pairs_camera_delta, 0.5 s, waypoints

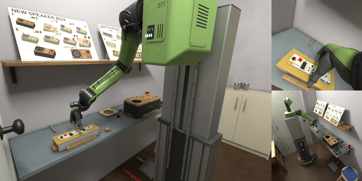R -349 200 817, -8 98 19, -72 -19 67, 89, tips 15 -11 123, 21 105 124, 5 80 122, -10 40 66. Base. Camera 1271, 3 -97 -25

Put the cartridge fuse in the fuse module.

rotation rx=+0.0 ry=+0.0 rz=+0.0 grip=-17 thumb thumb_x=+0 thumb_y=-1 thumb_z=+0 index index_x=-5 index_y=+1 index_z=-1 middle middle_x=+2 middle_y=-37 middle_z=-46 ring ring_x=+0 ring_y=+0 ring_z=+0 | base forward=+0 left=+0 turn_left=+0.0
